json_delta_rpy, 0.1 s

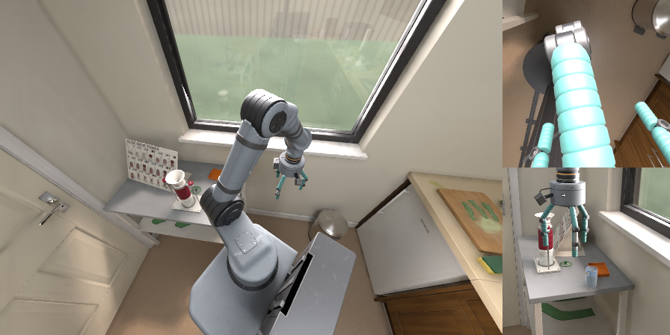R 134 -365 323, 0 0 -100, 0 -100 0, 128. Base. Camera -13 105 989, 40 -53 -75, -80 -60 0

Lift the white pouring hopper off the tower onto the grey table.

{}
